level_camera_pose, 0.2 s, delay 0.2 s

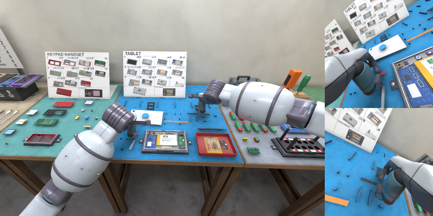R 217 540 671, -4 100 5, 19 -4 98, 3, tips 24 41 133, 27 75 135, 9 54 93. L -146 550 511, -1 100 4, 14 4 -99, 0, tips 24 -46 133, 28 -70 135, 8 -54 88. Base. Camera 555, 0 60 80, 100 0 0
R554635418496600505519496598003t500500500i500500500m500500500 L463638378499600504514504401000t500500500i500500500m500500500 B500500500

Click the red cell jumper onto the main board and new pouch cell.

Rt500499500 L464633378499600504514504401000t501494497i501505498m500500494
